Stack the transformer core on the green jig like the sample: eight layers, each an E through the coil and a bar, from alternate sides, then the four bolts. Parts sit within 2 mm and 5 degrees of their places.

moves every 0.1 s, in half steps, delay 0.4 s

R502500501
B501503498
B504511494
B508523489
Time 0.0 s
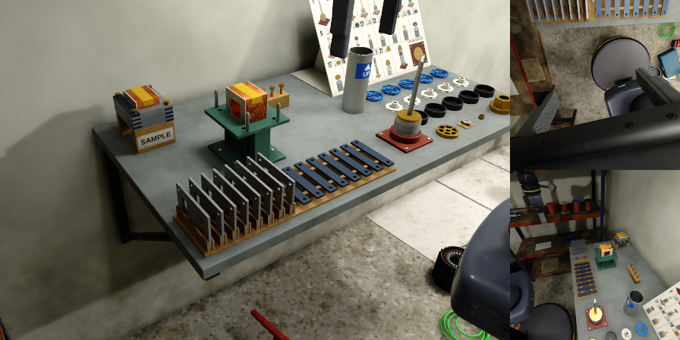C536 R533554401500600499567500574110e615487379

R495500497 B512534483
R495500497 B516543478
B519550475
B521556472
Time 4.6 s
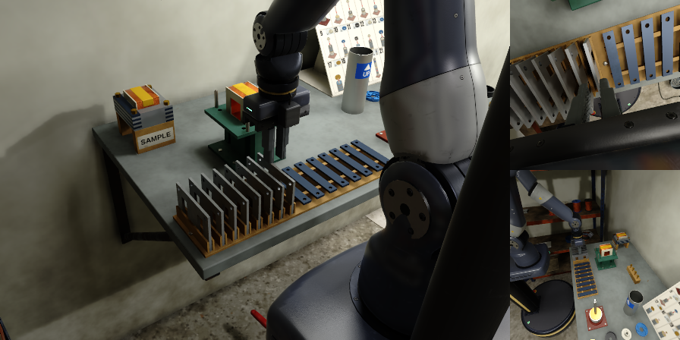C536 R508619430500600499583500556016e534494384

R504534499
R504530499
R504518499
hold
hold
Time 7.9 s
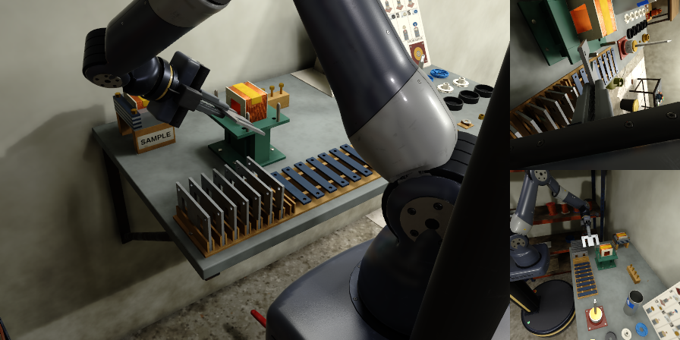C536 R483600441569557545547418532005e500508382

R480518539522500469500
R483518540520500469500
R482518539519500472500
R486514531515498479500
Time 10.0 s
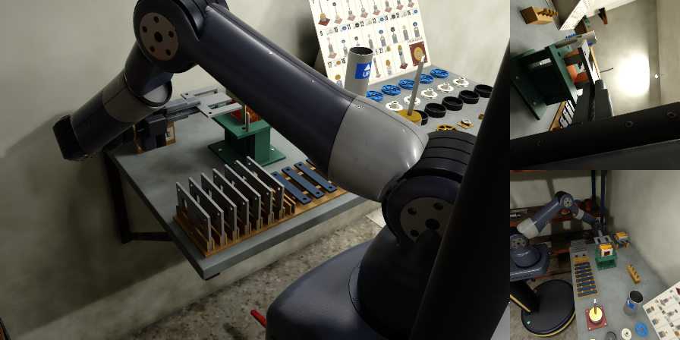C536 R471606458583501556500400501005e476546395

R504544499
R504542501
R510524505
R517508510
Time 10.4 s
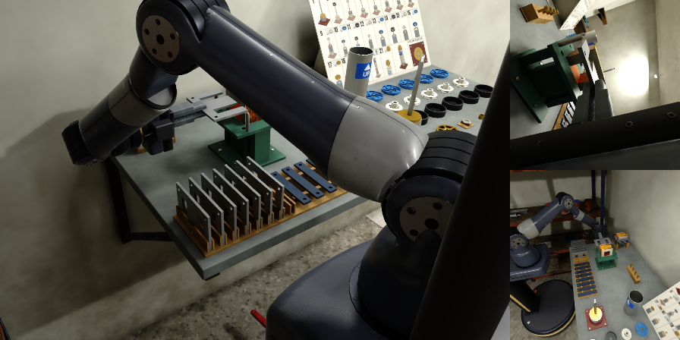C536 R474610459583500556499400501005e476548397

R525498514
R528498517
R525498516
R520500511
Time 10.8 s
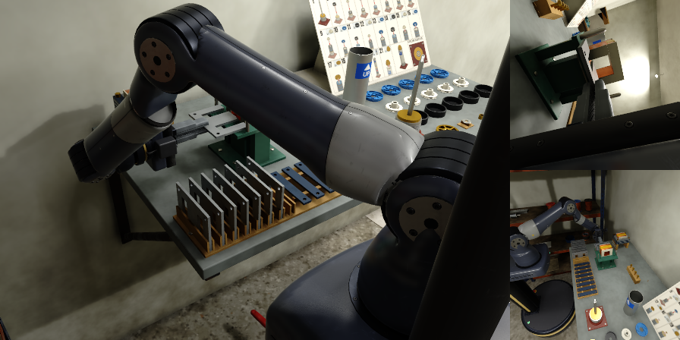C536 R475619459583499556499400501005e474554398

hold
hold
hold
R502498499500498500510
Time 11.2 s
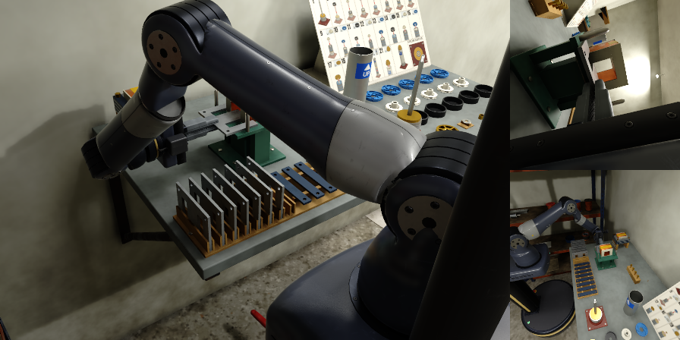C536 R480619463583500556499400501005e477553401

R502498499500498500508
hold
hold
R496498495
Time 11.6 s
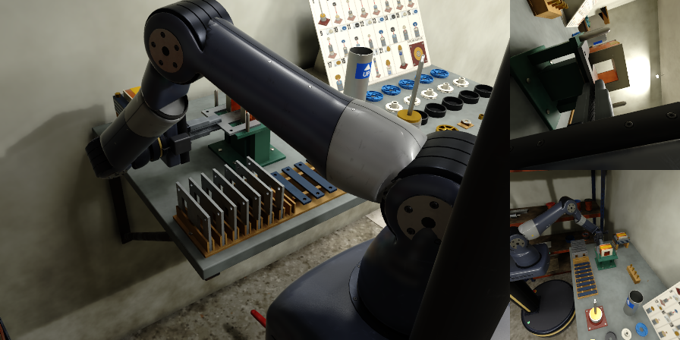C536 R481619463583500556499400501005e477553401

R483498486
R483502484
R493510492
R509510502498500501500
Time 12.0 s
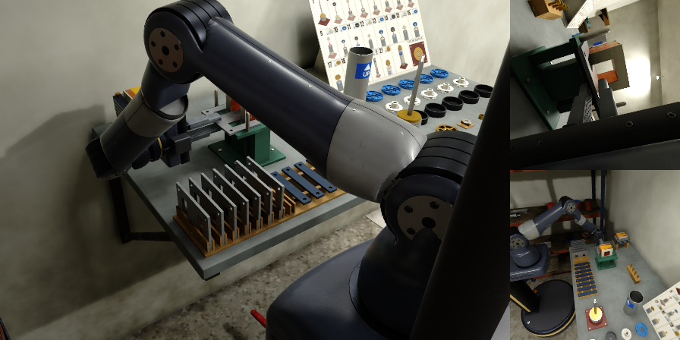C536 R481619463583500556499400501013e477552401

R522504512
R530500518
R533500522
R528498517
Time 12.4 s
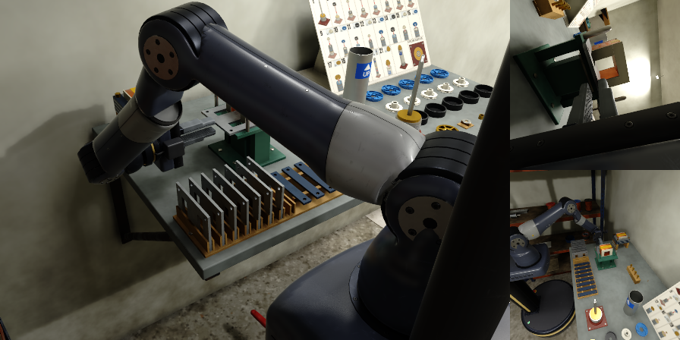C536 R478621461583500556499400501013e475554400

R522498512
R514498506
hold
hold
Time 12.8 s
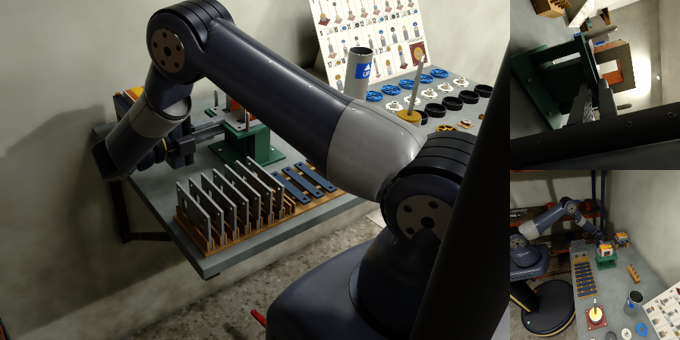C536 R484621465583500556499400501013e477553402

R494500493
R483500484
R465498473
R458492469499500502500
R472468475491500513500
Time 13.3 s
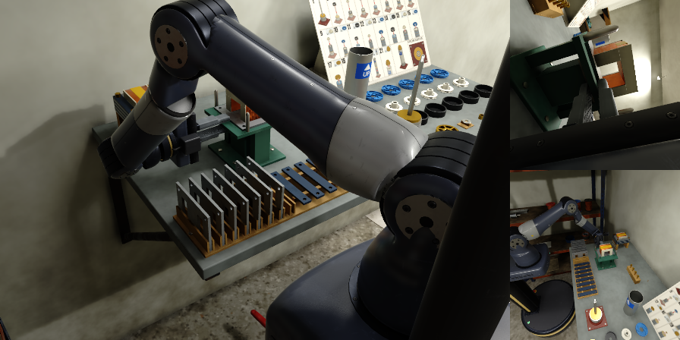C536 R485621466583500556499400501013e478553403

R497442484484500525517
R515436487480500531500
R520450484479502529500
R529470477479502529500
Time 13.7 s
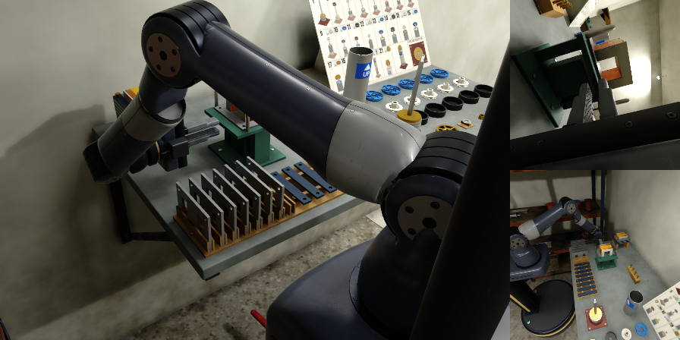C536 R478621461583501556500400502013e476554400

R539488468480500531500
R547498461478500531500
R547500461479500529500
R545500462480502531500
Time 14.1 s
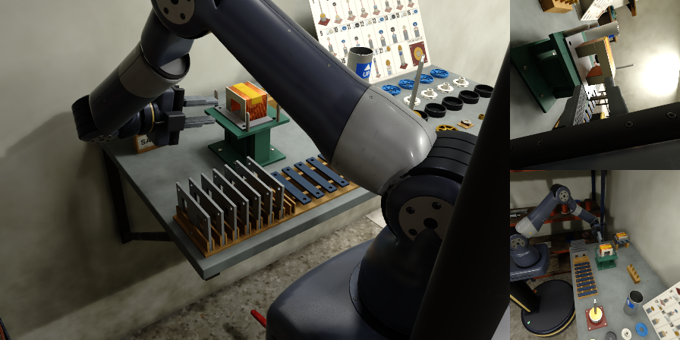C536 R479609458580525554520403515030e483533395

R545502462478502531500
R545504462479500529500
R545504462479500529500
R542512465478502531500
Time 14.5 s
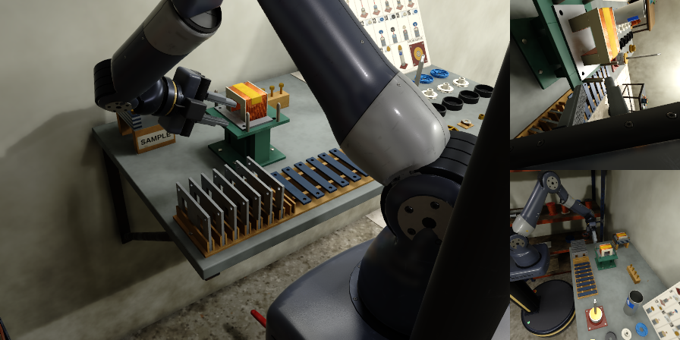C536 R488608450572550549541414530030e495516390

R542520467478502531500
R541528469480500531500
R541534469482500530500
R540538472482500530500
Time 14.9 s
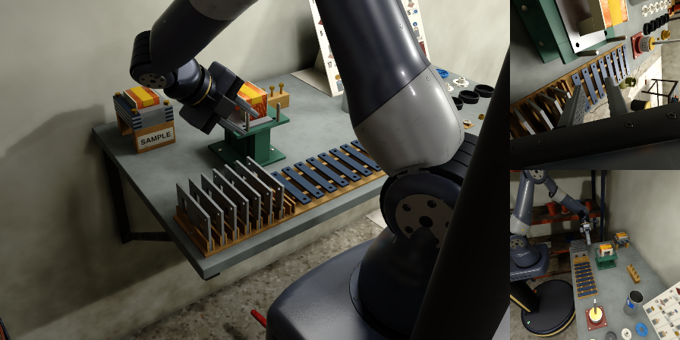C536 R497609442558572539558430541030e509503385

R538542472480500533500
R538542474480500533500
R540542472480500531500
R538540472480498531500
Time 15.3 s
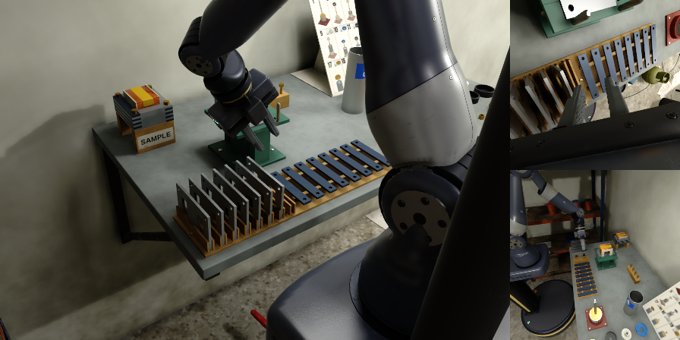C536 R506614435539588526573453550030e521497382

R534538473482498530500
R527530480486500523500
R519520486492500515500
R510510493496500507500
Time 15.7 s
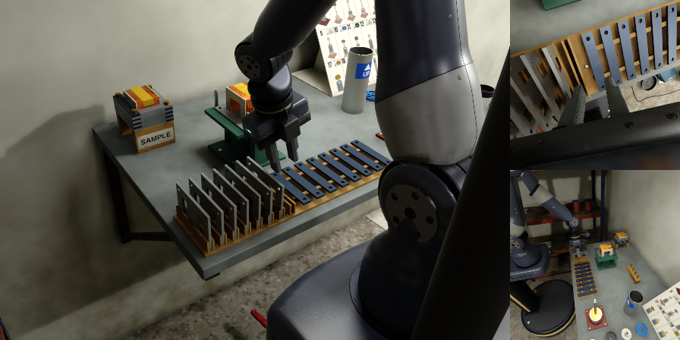C536 R515625428514598511582482555030e532495385

hold
hold
hold
hold
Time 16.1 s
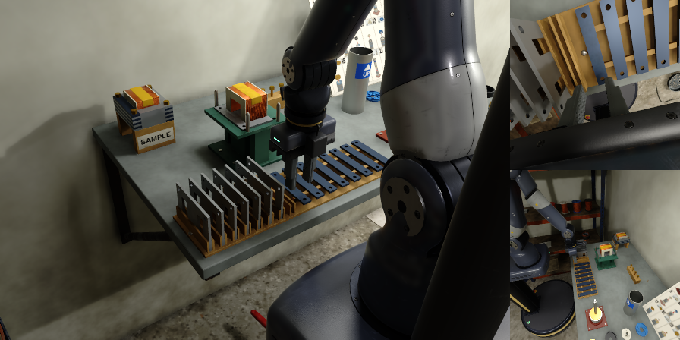C536 R520630425499600503583499556030e535495388

R500500500
hold
R500500500
R500500500
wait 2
R506510498500500500495
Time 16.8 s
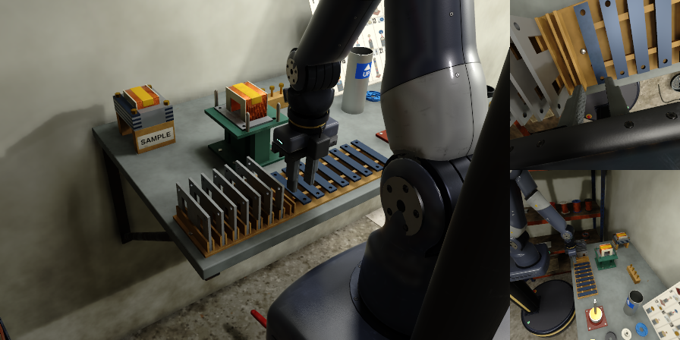C536 R520631425498600502583500556030e535496389

R512522499
R516532499
R516534499
R512528499
R504520499
hold
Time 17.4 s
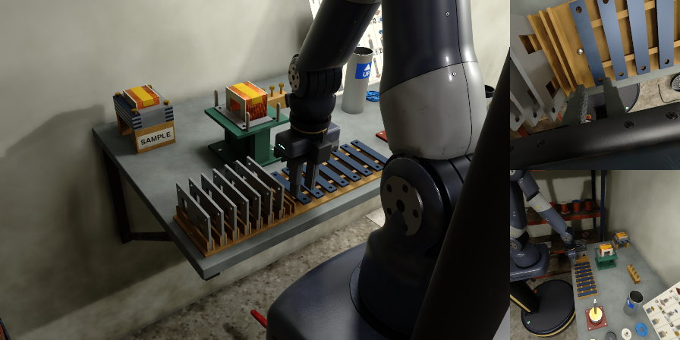C536 R521634425498600502583500556025e535497391

R500502500501500502500
hold
R502500499500500500475
hold
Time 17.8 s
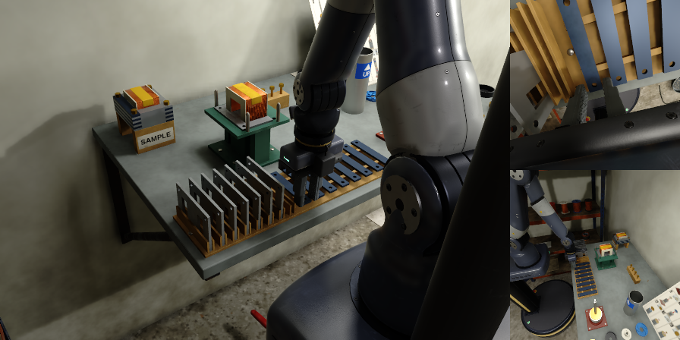C536 R523640424498600502583500556025e534500398

hold
hold
R500486500
R502466501
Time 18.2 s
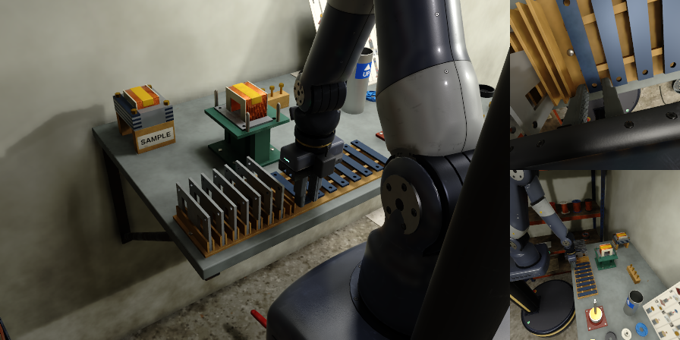C536 R523640424498600502583500556019e534500398

R506440507
R510416514
R511402518
R514398519
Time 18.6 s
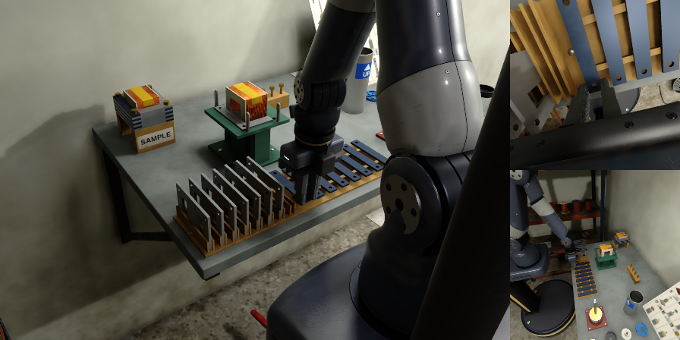C536 R523638425498600502583500556018e534500397

R510404526
R503410539
R492428557
R479456577
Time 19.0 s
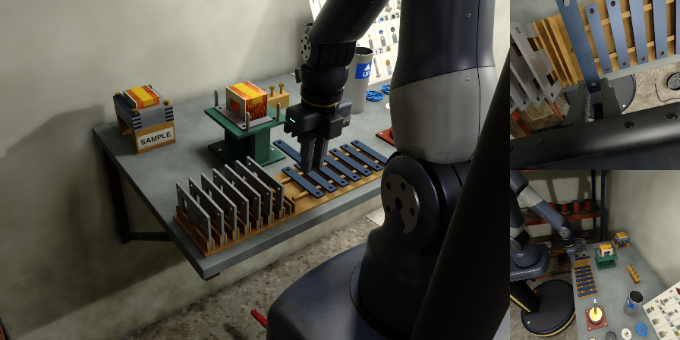C536 R525619428498600502583501556018e541492382

R467480593
R461498595
R458508591
R459518587
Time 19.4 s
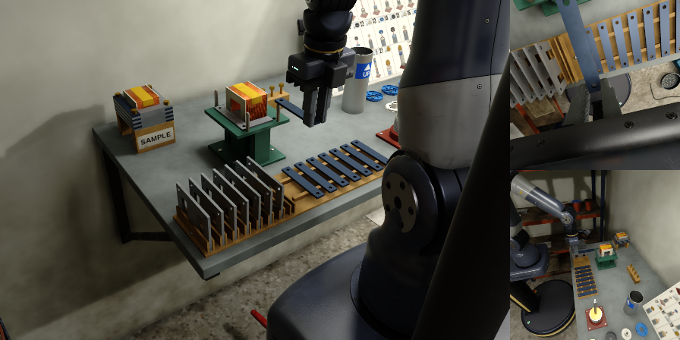C536 R524602438498600502583501556018e545489372

R464522571
R472526548
R482520524
R494508508
